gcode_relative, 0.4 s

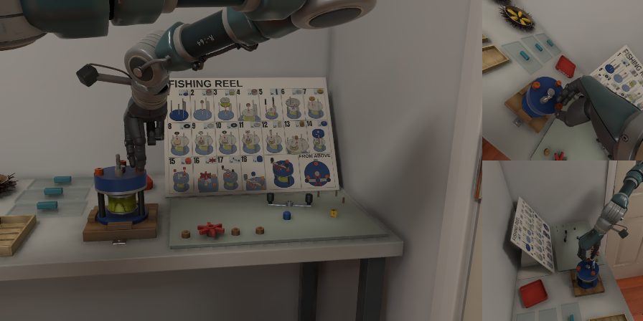R 487 -250 135, 0 0 -100, 97 24 0, 14, tips 15 32 124, 23 61 125, 6 61 125, -10 40 65, -21 39 59. Base. Camera -369 -321 361, 96 -14 -26, -14 -99 1

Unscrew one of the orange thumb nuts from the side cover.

G91 G1 X0.0 Y0.6 Z1.4 A0.0 B0.0 C0.0 S14.2
M100 (thumb) -0.1 2.3 -0.2
M100 (little) -0.3 -0.9 1.2
